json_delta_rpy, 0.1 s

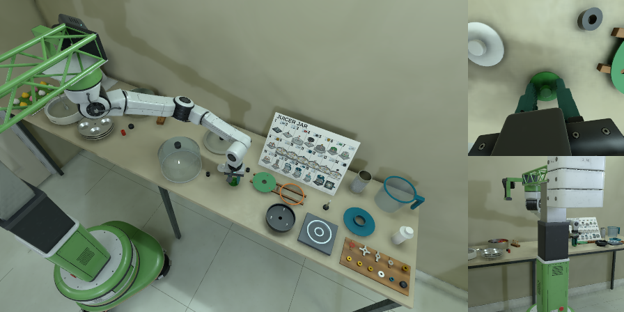R 526 -535 842, 0 0 -100, 34 -94 0, 32. Base. Camera -149 -815 1977, 57 24 -79, 45 -89 4

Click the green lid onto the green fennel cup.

{"arm": {"position": {"x": 0.0, "y": -0.1, "z": 0.0}, "rotation": {"roll": 0.3, "pitch": -0.1, "yaw": 0.0}, "grip": 0.08}}
